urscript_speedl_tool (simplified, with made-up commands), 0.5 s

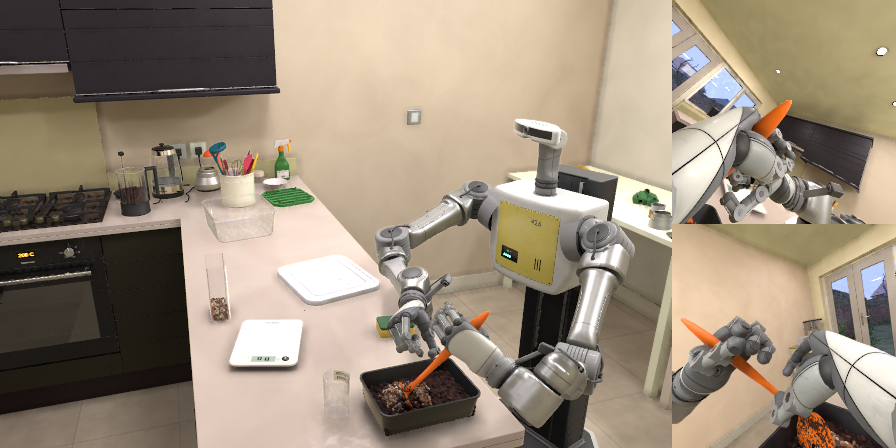R 176 636 962, 30 52 -80, -71 -44 -56, 14, tips 16 29 122, 18 72 123, 7 47 80, -11 43 71. L 226 557 1003, -21 -6 98, 80 56 20, 0, tips 18 -46 133, 25 -57 136, 6 -53 134, -11 -55 131. Base. Camera 791, -1 34 94, 100 2 0

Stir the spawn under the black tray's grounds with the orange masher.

right: speedl(in_tool([0.000, -0.001, 0.052, -0.06, 0.01, 0.02]), a=5)
right: rq_move(244)
right: set_thumb([0.000, 0.008, -0.003])
right: set_index([0.001, -0.011, -0.003])
right: set_middle([0.000, 0.000, -0.003])
right: set_ring([0.000, 0.000, 0.000])
left: speedl(in_tool([0.000, 0.000, 0.000, 0.00, 0.00, 0.00]), a=5)
left: rq_move(255)
left: set_thumb([0.000, 0.000, 0.000])
left: set_index([0.000, 0.000, 0.000])
left: set_middle([0.000, 0.000, 0.000])
left: set_ring([0.000, 0.000, 0.000])
set_base([0.000, 0.000, 0.000])
